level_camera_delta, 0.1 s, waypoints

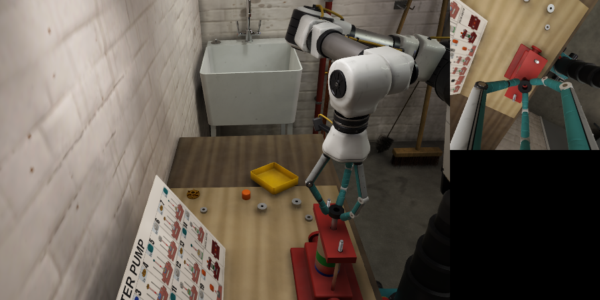R 208 536 558, 0 100 0, 100 0 -3, 26, tips 0 -20 200, 16 10 199, -17 11 200. Camera 788, -3 56 83, 100 5 0

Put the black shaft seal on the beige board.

R484476516500500500486t500507498i493496498m509494497
